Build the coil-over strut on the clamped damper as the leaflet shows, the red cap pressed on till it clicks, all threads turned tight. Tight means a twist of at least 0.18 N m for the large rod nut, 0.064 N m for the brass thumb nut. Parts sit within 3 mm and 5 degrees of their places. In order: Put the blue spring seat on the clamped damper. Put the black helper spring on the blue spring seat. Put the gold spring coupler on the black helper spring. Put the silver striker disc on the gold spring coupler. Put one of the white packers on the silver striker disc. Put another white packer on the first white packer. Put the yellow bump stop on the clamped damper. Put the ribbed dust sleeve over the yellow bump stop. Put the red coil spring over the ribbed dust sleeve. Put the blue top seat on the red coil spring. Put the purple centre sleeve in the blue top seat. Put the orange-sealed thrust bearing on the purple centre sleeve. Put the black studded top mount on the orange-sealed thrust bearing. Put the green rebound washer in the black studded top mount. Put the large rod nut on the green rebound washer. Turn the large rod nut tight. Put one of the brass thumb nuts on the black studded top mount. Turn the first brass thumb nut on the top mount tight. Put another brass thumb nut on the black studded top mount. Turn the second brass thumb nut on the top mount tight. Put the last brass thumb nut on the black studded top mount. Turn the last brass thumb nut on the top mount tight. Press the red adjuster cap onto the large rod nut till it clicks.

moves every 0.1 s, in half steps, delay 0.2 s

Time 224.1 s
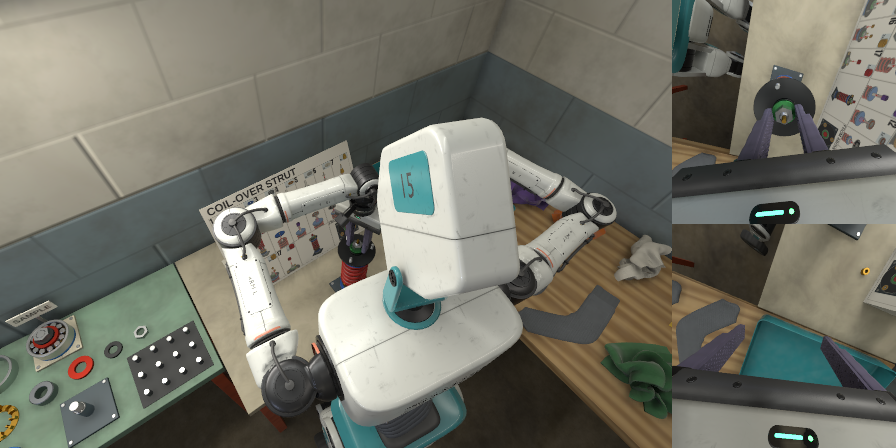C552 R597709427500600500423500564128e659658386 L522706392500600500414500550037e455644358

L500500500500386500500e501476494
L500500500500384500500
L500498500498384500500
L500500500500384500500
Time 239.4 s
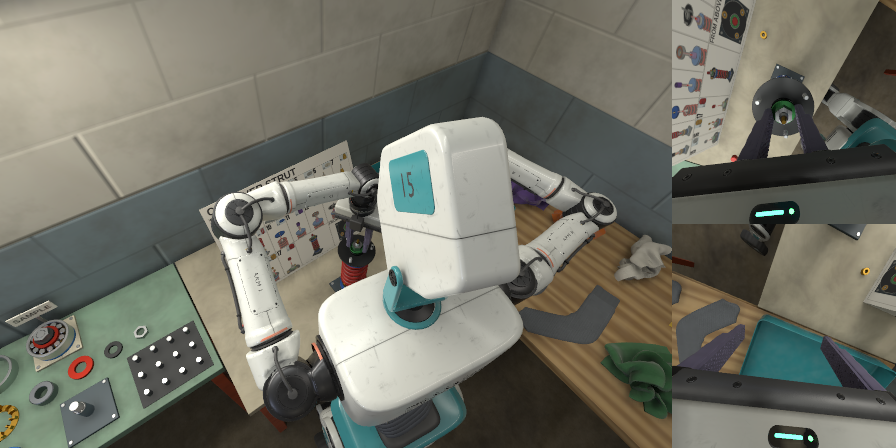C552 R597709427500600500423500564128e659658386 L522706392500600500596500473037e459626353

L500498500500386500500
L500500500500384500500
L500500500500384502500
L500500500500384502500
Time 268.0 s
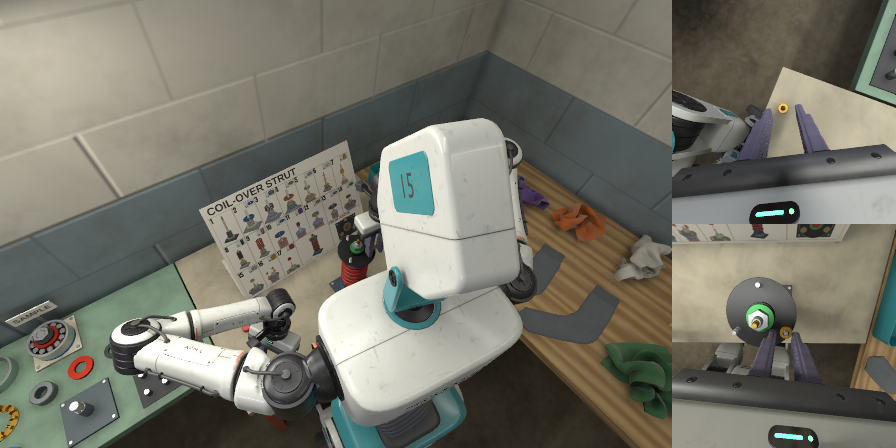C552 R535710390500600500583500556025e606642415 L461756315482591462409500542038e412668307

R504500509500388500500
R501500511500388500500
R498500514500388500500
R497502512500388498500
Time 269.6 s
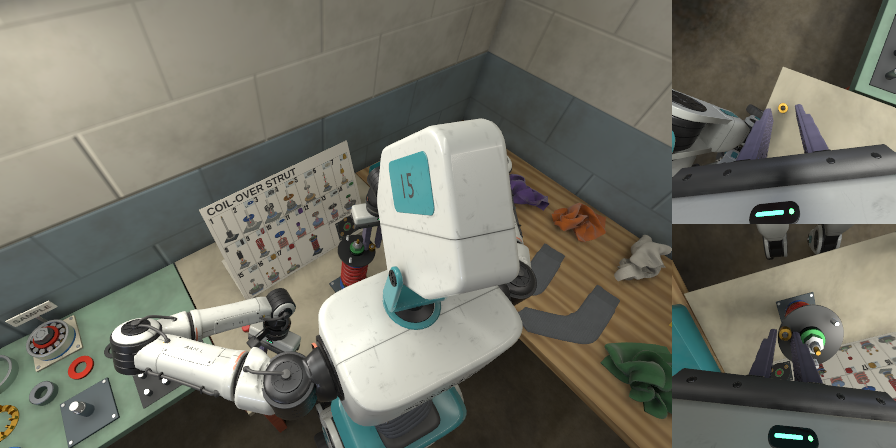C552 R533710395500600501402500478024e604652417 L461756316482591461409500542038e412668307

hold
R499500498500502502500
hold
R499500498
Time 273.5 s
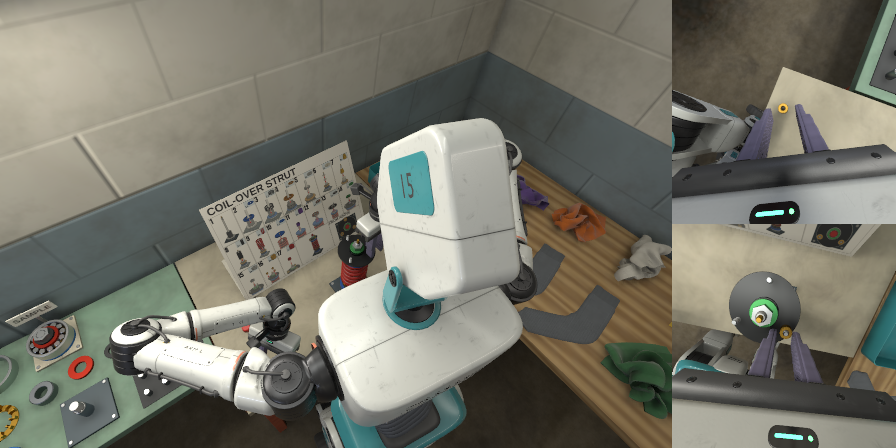C552 R535710391500600500569500572025e606643415 L461756316482591462409500542038e412668307

R501500513500388500500e504512501
R499500512500388500500
R498500510500388500500
R494500509500388500500
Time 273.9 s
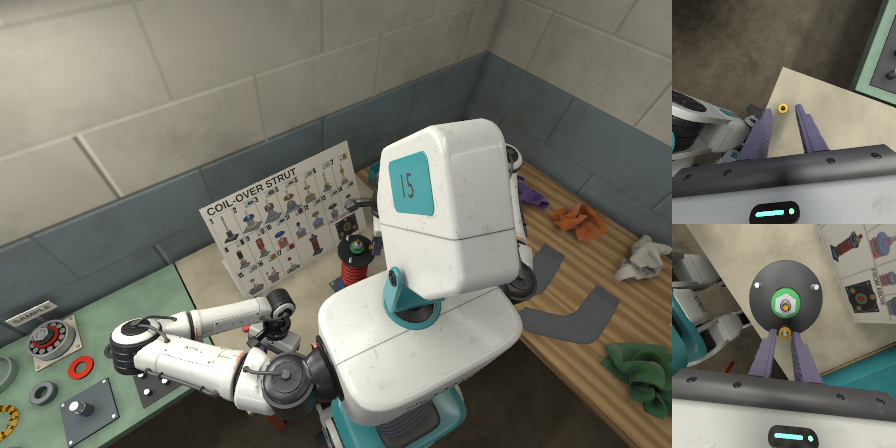C552 R536710393500600500492500600025e608646416 L461756316482591461409500542038e412668307

R492500508500388500500
R490500508500388500500e493506502
R491502504500386500500
R491500496502386500500
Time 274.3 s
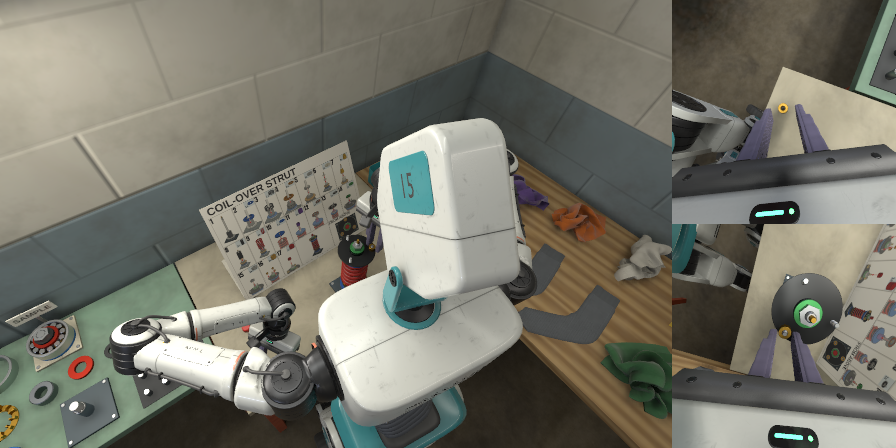C552 R535710395500600500420500560025e607650416 L461756316482591462409500542038e412668307

R492500492502406500500
R493500494500450500500
R497500497498484500500
hold
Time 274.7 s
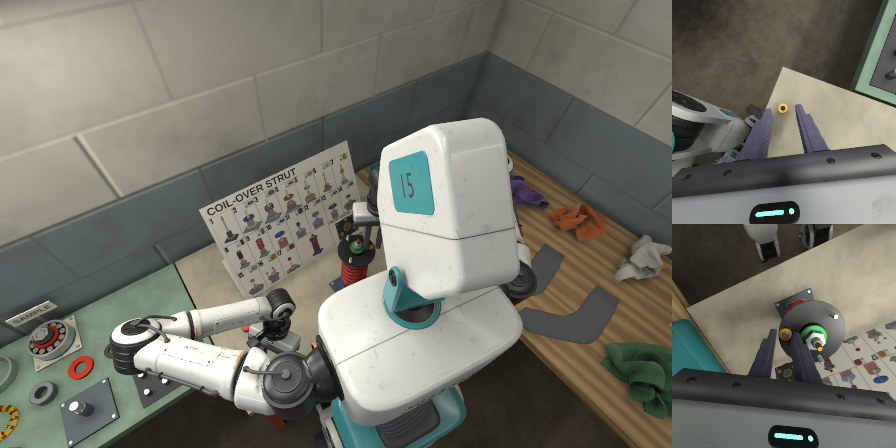C552 R533710395500600501401500485025e605652417 L461756316482591461409500542038e412668307

hold
R499500496500502500485
hold
hold
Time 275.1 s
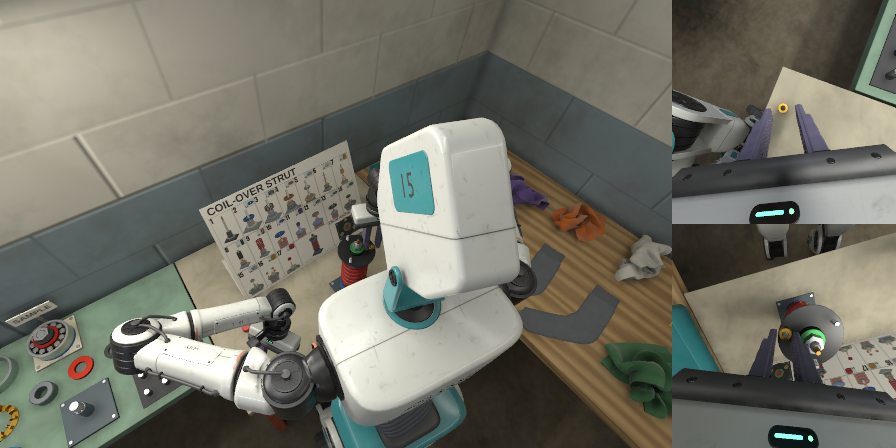C552 R533710395500600500402500478024e604652417 L461756316482590461409500542038e412668308

hold
hold
hold
R500500498500518502500
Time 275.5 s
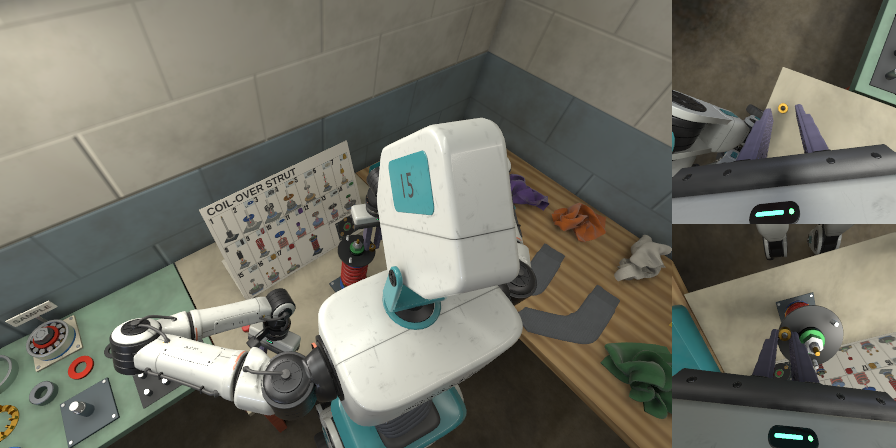C552 R533710395500600501402500478019e604652417 L461756316482591461409500542038e412668307

R502500499500562502500
R504500499500598500500
R505500497500612500500e509484498
R505500495500614502500
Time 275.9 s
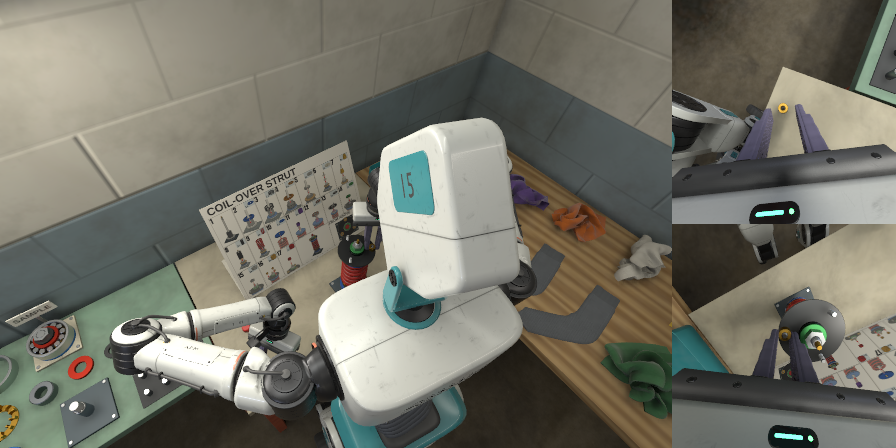C552 R534710395500600501400500508019e604652417 L461756316482590461409500542038e412668307

R503500495500614502500
R502500492500614502500
R502500492500614502500e505480495
R500500492500614502500
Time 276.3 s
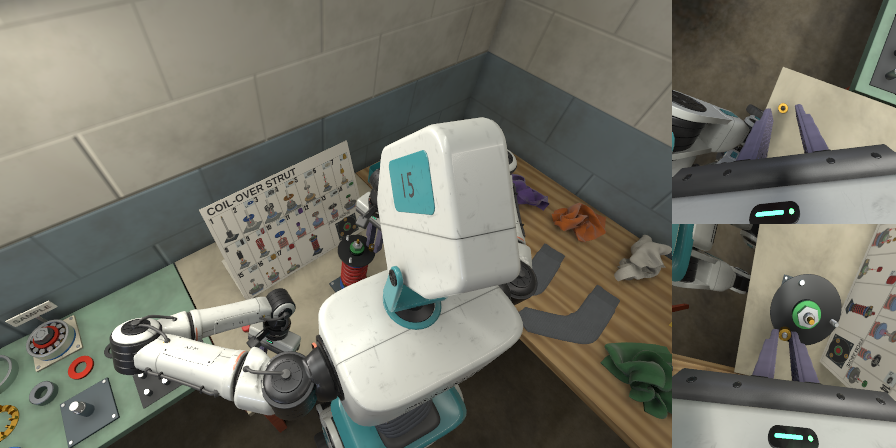C552 R535710394501600500440500580019e606649416 L461756316482590461409500542038e412668308

R498500493500614500500
R496500493500612500500
R495500495501612502500
R493500494501612502500e497480495
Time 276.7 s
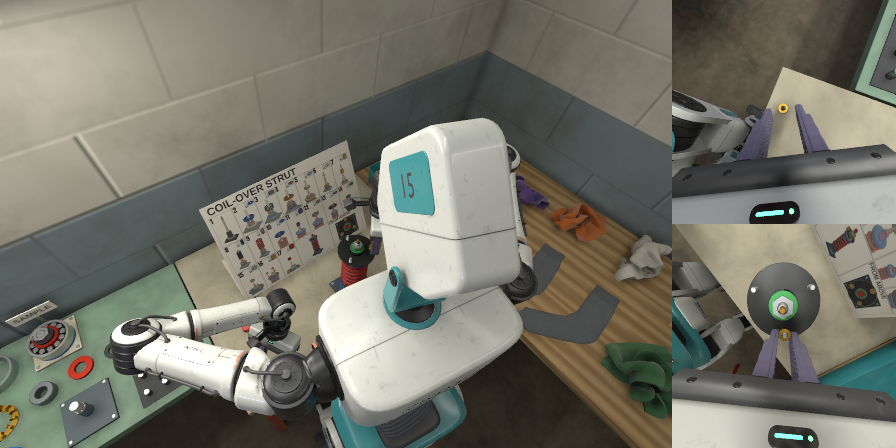C552 R535710392501600500520500598019e606646416 L461756315482590461409500542038e412668308

R493500496500612500500e495480497
R492500498500612500500e493480496
R490500498500612500500e495480497
R492500500500596500500
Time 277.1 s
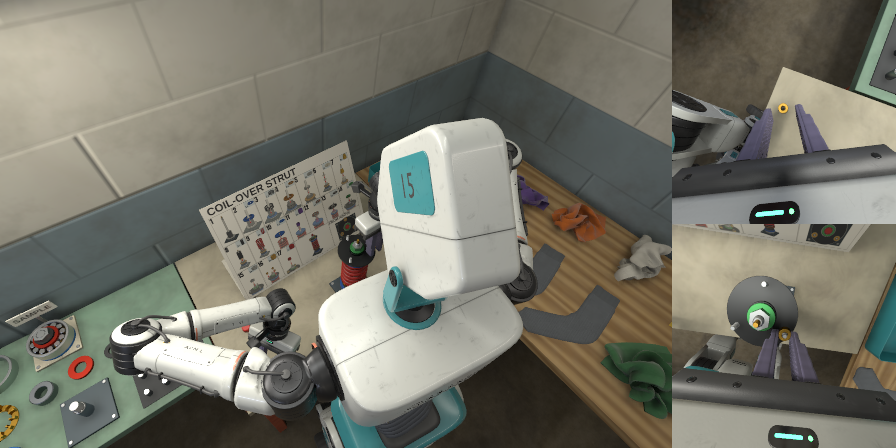C552 R534710391501600499587500550019e606642415 L461756315482591462409500542038e412668307

R496500501502552500500
hold
R498500501500502500500
hold
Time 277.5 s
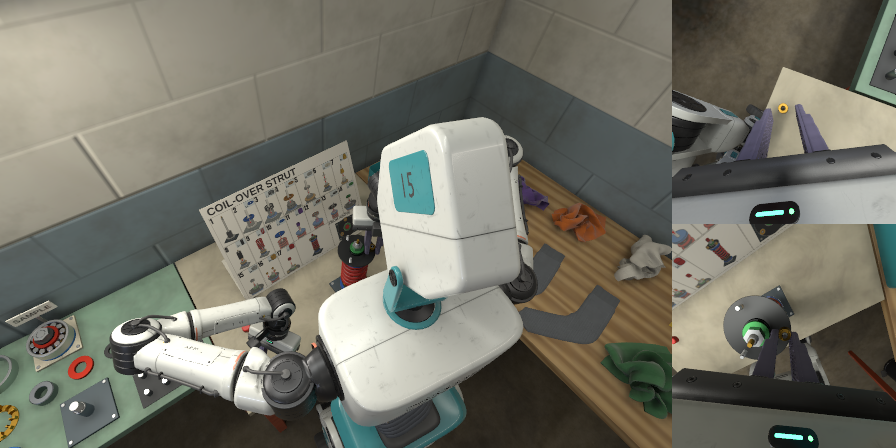C552 R533710391500600500600500498019e605639414 L461756315482591461409500542038e412668308

hold
R500500502500498500510
R500500502500498500506
R500500502500500500500
hold
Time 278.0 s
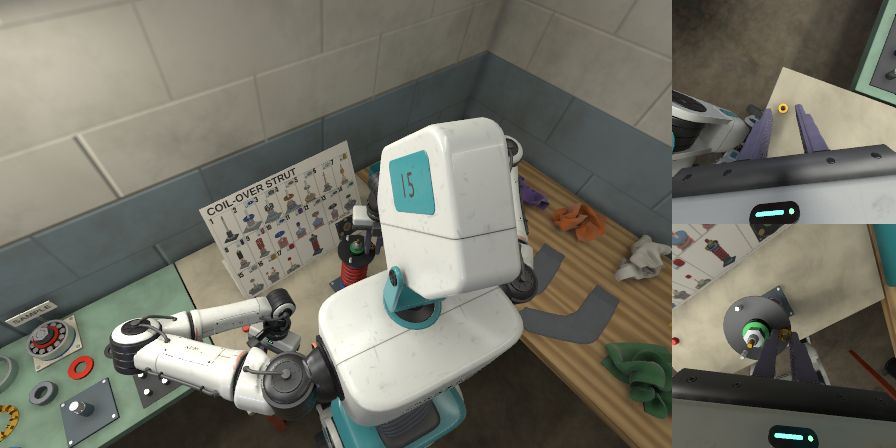C552 R533710391500600499600500497019e605639414 L461756315482591461409500542038e412668308

R496500501
hold
R500500498500482500500
R503500495500438500500
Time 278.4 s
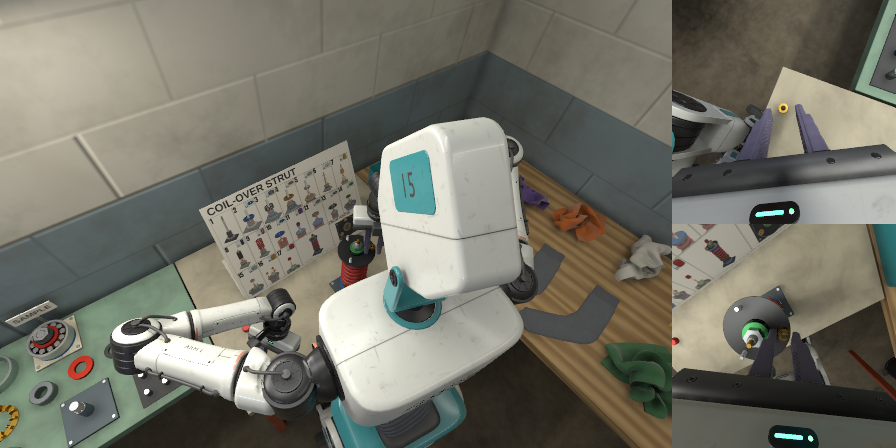C552 R533710391500600499600500497024e605639414 L461756316482591461409500542038e412668308

R508502492500402500500
R509502496500390502500
R511500505500388500500e512514501
R508500510500388500500e510512501
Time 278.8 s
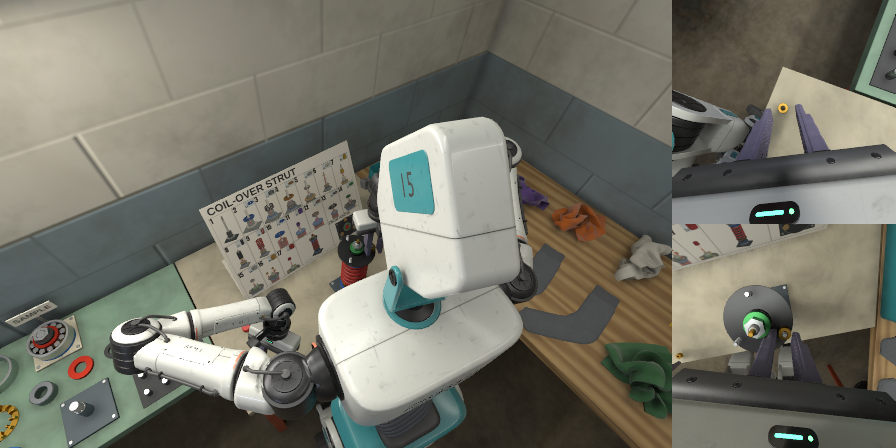C552 R534710390501600500593500537025e605641415 L461756316482591461409500542038e412668308

R505500512500388500500e508516502
R503500511500388500500e505518503
R501500513500386500500e503516503
R499500512500386500500e501516502
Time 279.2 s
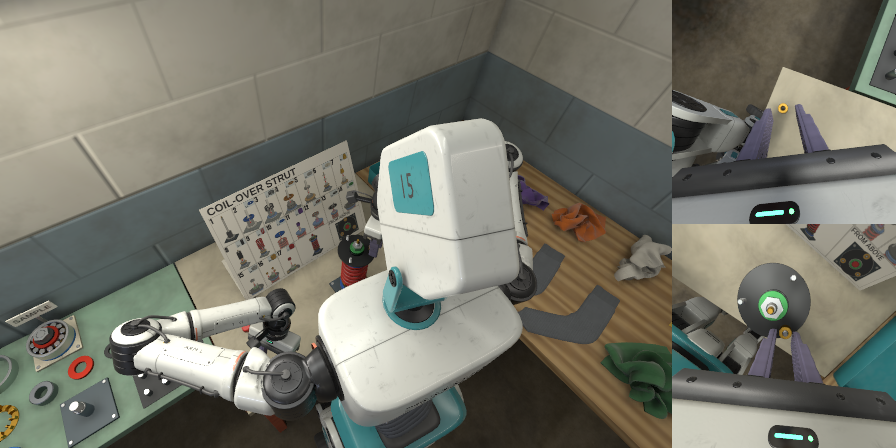C552 R536710392500600500534500594025e607645415 L461756316482591462409500542038e412668307

R497500512500388500500e498514501
R494500509500388500500e495512503
R492500508500388500500
R490500508500388500500
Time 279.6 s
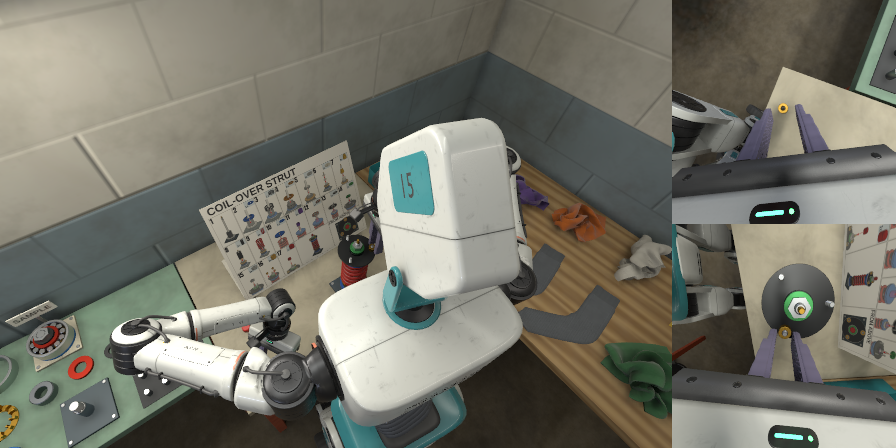C552 R536710394500600500452500588025e608648416 L461756316482591461409500542038e412668307

R489500503500388500500
R491500496502388500500
R492500492502404500500
R496500493500448500500
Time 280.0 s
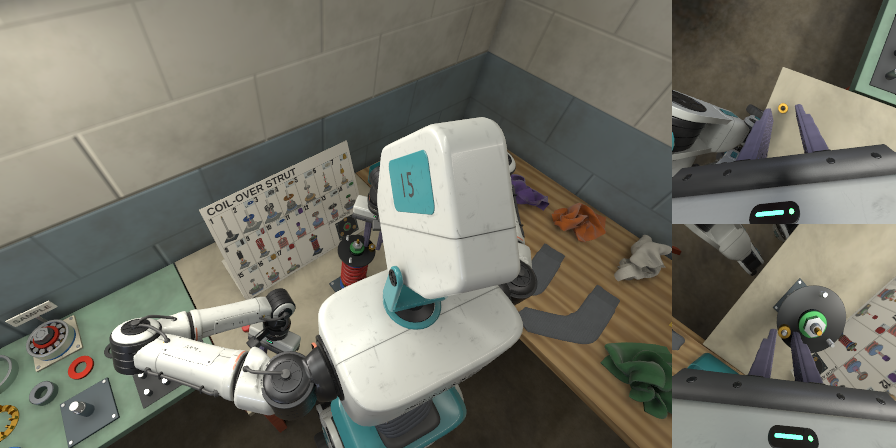C552 R534710396500600500402500522025e606651417 L461756316482591461409500542038e412668308

R497500495
hold
hold
R499500496500500500485
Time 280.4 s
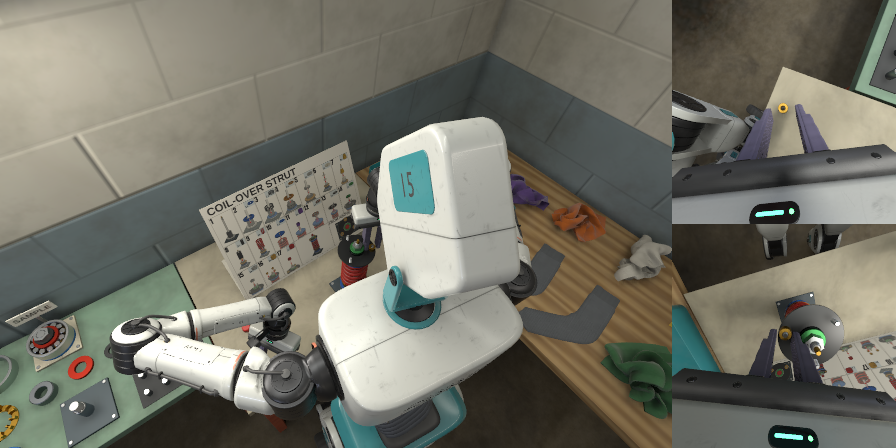C552 R533710395500600501402500478024e604653417 L461756316482590461409500542038e412668308

hold
hold
hold
R499500498
hold
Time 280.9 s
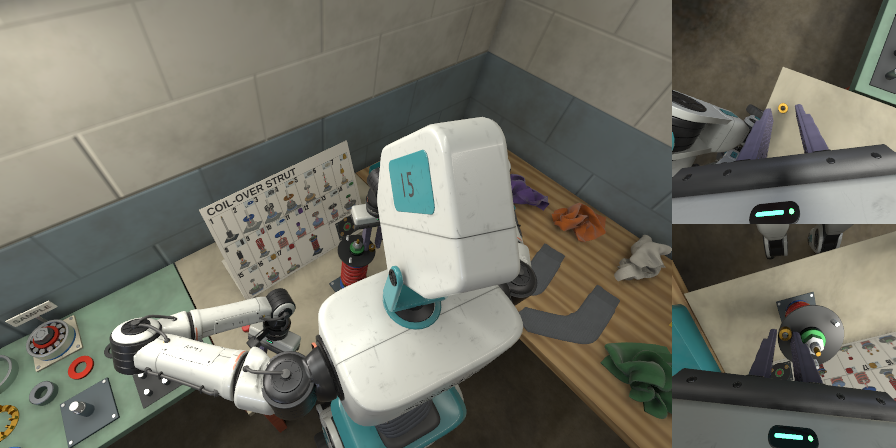C552 R533710395500600501402500478021e604653417 L461756316482591461409500542038e412668308

R500500498498516500500e502490499 L499504496
R502500499498554501500 L497516489
R504500499500588502500 L494528482
R505500497500600500500 L493538480
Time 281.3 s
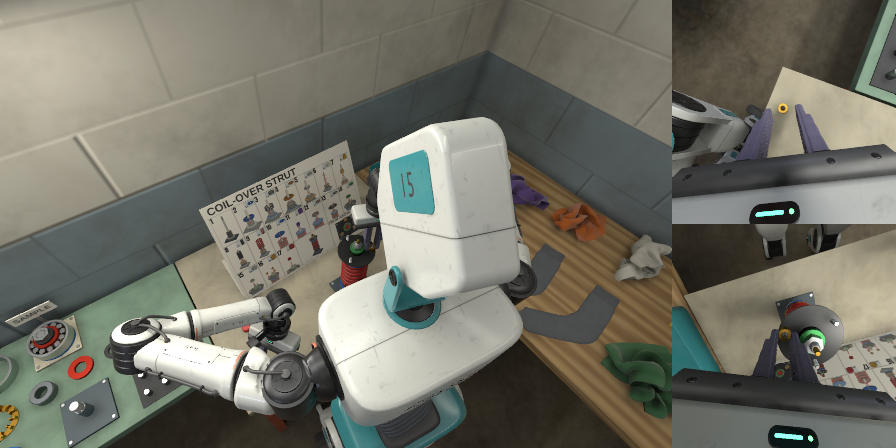C552 R533710395500600501402500482019e604652417 L461756315482590461409500542038e412668307

R505500497500602500500 L495540480
R503500495500602502500 L497532489
R503500495500600502500e507482496 L497520495
R501500494500600500500 L500510500
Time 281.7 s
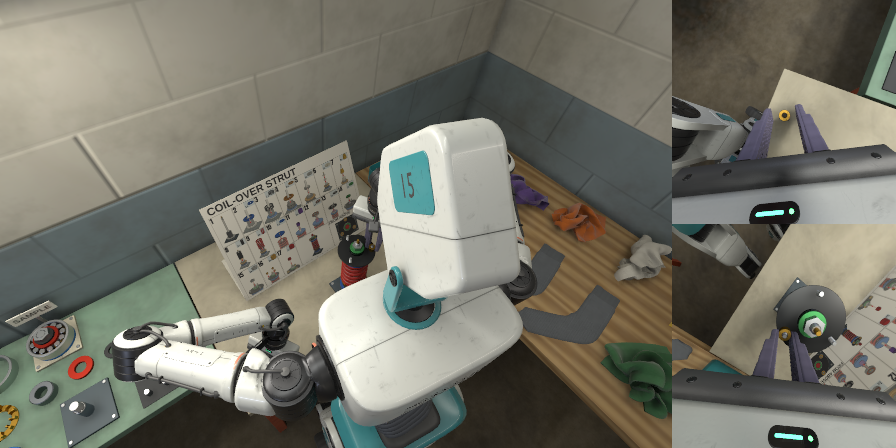C552 R534710395500600500414500550019e605650417 L460764311482590461409500542038e412672305

R500500494500600500500
R500500494500600502500
R498500493500602502500
R496500493500602500500
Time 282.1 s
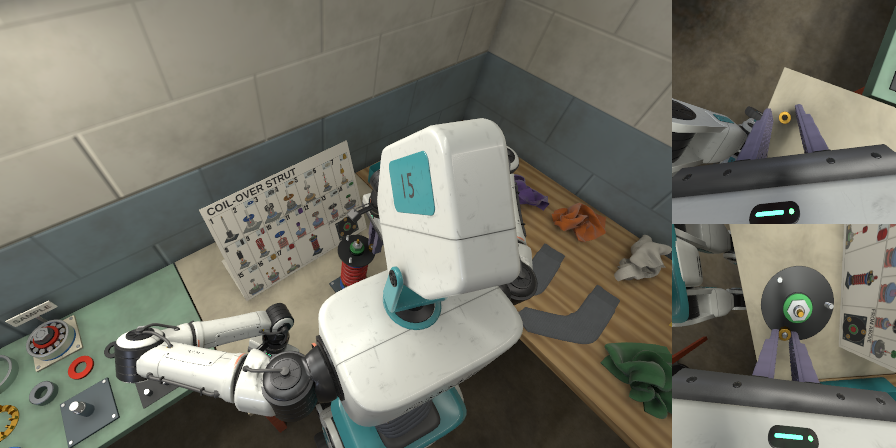C552 R535710393501600500472500596019e606647416 L460766311482590461409500542038e412673305

R495500495500598500500e497482497
R497500495500588500500
R499500496500568500500
R499500496500534500500
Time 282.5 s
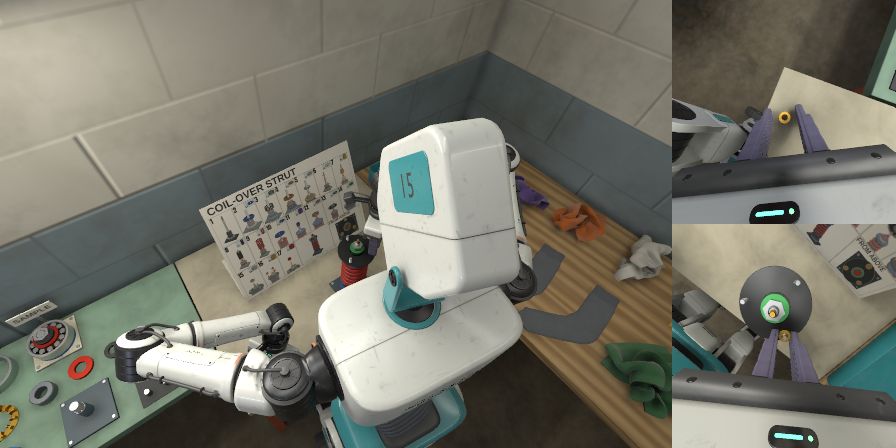C552 R535710392501600500544500590019e606644416 L459766311482591461409500542038e412673305

R499500498500510500500
hold
hold
R500500500500500500517 L500500500500500500471
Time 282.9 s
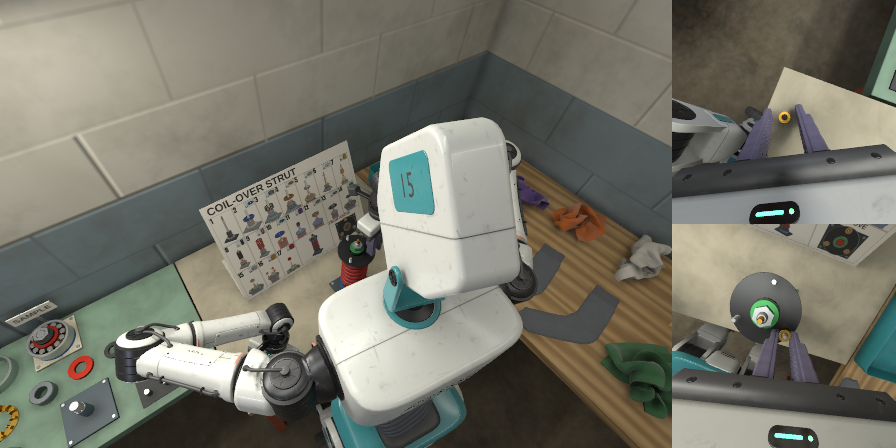C552 R535710392501600500569500572019e606643415 L460766311482590461409500542038e412673305

hold
hold
hold
hold
hold
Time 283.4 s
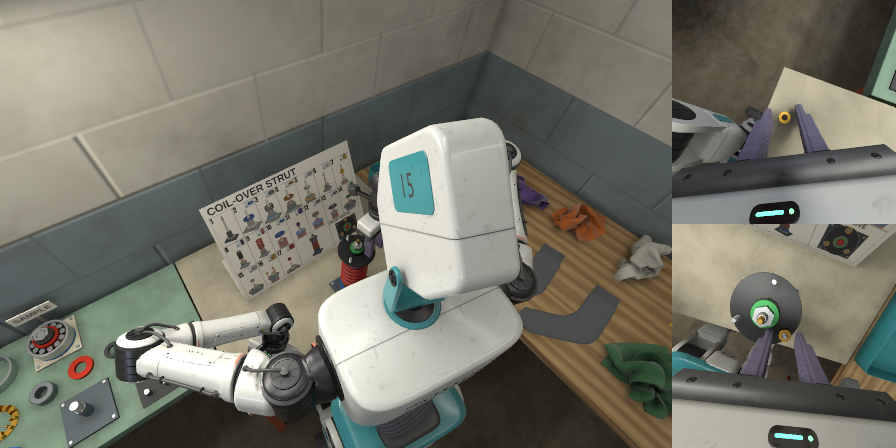C552 R535710392500600500569500572036e606643415 L460766311482590461409500542030e412673305

hold
hold
R500494500 L500492500
R500476500 L500474502
R500456500 L500462502500498500500
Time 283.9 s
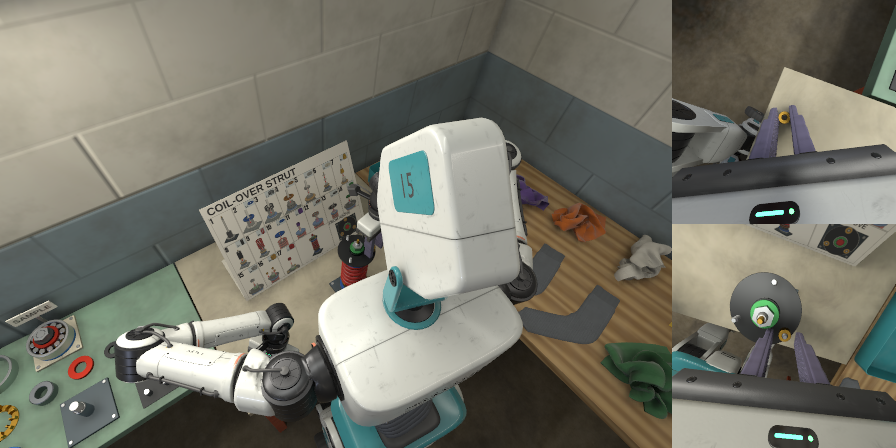C552 R535710392501600500569500572036e606643415 L460766311482590461409500542018e412673305

R500442500 L501464504500494500500
R502442500 L503470511500490500500
R506450501 L507468520500486500500
R511460505 L510458532500480500500
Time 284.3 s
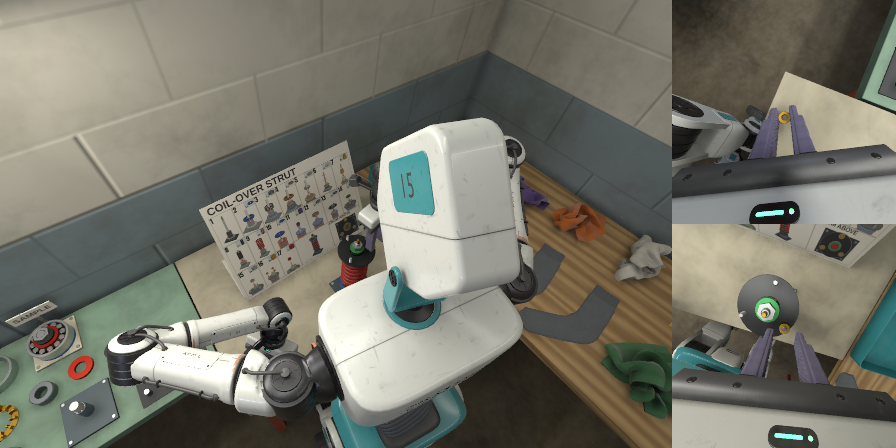C552 R535700392500600500569500572036e606639414 L460759312483591461408500539018e411670303

R518474509 L518446552500470500500
R531488516 L523438570498462500500
R552500530 L527436579498462500500
R572512543 L530438584500462500500e512468551
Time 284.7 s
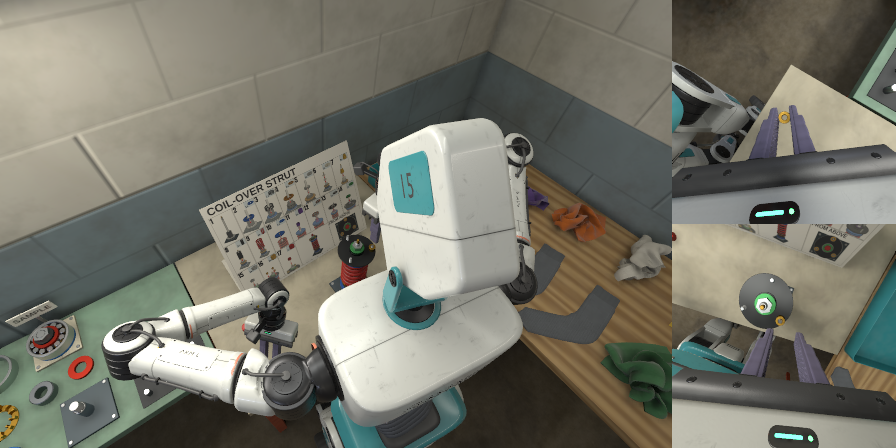C552 R538693393500600500569500572036e608636413 L463749321491591459402500521018e411665305

R582522550 L531442587500462500500
R586530553 L533444587500462500500
R583534554 L534446585500462500500
R583534554e578532460 L535448588500462500500
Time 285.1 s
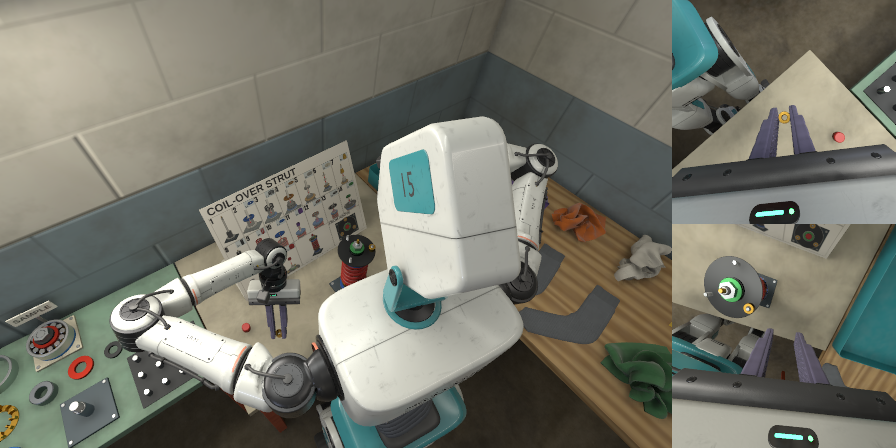C552 R554696403500600500569500572036e624641410 L469735339503590458400500492018e414659315

R583534556e573530457 L537450590500464500500
R581534556e565532457 L539450589502464500500
R579534553e554526458 L541450589502462500500
R572530548 L541452589500462500500
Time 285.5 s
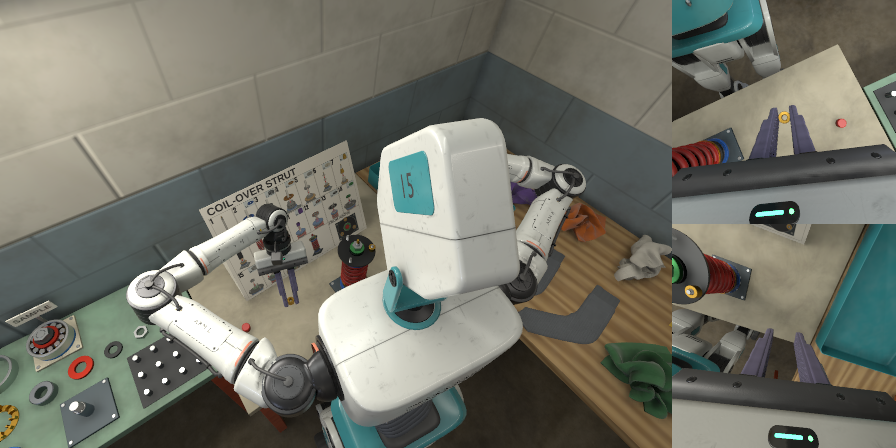C552 R572703415500600499569500572036e642649402 L477723359515590460406500465018e419655327

R553520536 L543452590500462500500e539474547
R531512523 L547454589502462500500e540474543
R514506510 L550456587502462500500e543476542
L553458584502462500500
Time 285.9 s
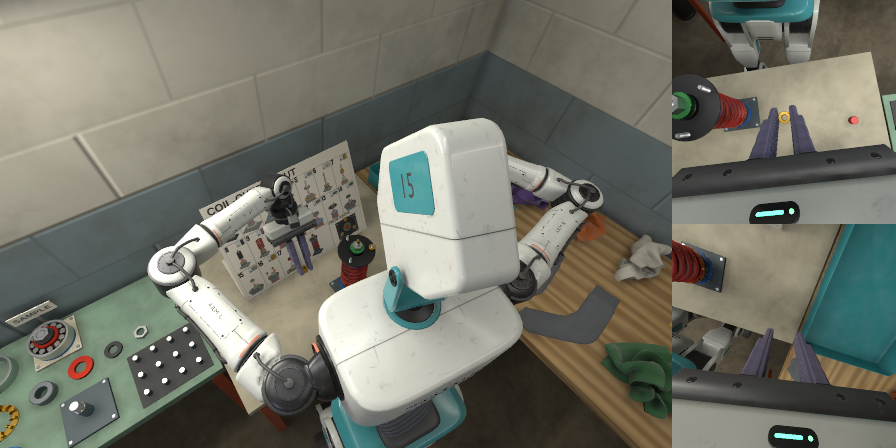C552 R585709424500600499569500572036e652654393 L487713378525590465420499439018e427650338

L559460577502462500500
L556466564502466499500
L543478542502476499500
R498498500 L530486526502484500500
